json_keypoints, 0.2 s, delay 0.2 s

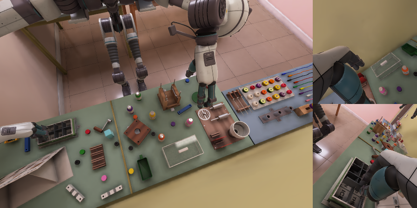R 655 -494 72, 2 4 -100, -5 100 4, 0, tips 22 49 153, 30 67 155, 6 68 154. L 724 238 300, 0 0 -100, -100 0 0, 119, tips 22 14 152, 30 -130 154, 6 -130 154. Base. Camera 957 14 767, -41 12 -91, 27 96 0
{"right": {"points": [652.4, -498.9, 191.5, 655.1, -504.3, 71.2, 654.0, -484.3, 71.9], "thumb": [21.5, 49.5, 152.9], "index": [30.0, 66.6, 154.8], "middle": [6.3, 68.0, 154.4]}, "left": {"points": [723.7, 238.0, 420.3, 654.2, 238.0, 300.3, 793.2, 238.0, 300.3], "thumb": [21.6, 13.6, 151.9], "index": [29.9, -129.6, 153.6], "middle": [5.8, -130.1, 154.5]}, "base": [0.0, 0.0, 0.000]}

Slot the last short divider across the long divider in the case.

{"right": {"points": [652.1, -499.0, 185.1, 654.7, -504.5, 64.9, 653.6, -484.5, 65.6], "thumb": [23.4, 63.9, 147.4], "index": [29.7, 56.4, 150.9], "middle": [5.7, 63.4, 152.3]}}
